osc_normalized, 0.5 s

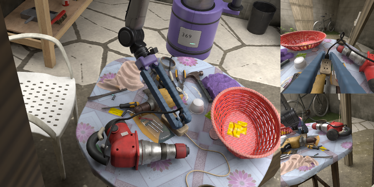R 843 79 61, 48 71 -52, 83 -56 0, 25. Camera 1755 91 1047, -71 -15 -69, -28 96 8

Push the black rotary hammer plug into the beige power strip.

[0.124, -0.106, 0.059, 0.000, 0.000, 0.000, 1.00]
